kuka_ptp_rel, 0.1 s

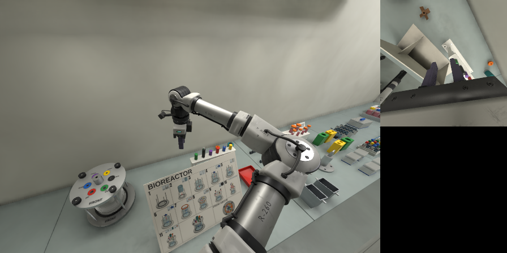R joints 73 104 -76 106 -72 99 -30, 679 -145 311, -1 0 -100, 91 -42 -1, 32. Torso joints 690. Base. Camera 253 -31 700, 78 -28 -56, -34 -94 0

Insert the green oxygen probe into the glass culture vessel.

PTP_REL {A1 1.08, A2 -0.78, A3 -0.61, A4 -1.79, A5 -1.11, A6 -0.03, A7 -4.20}
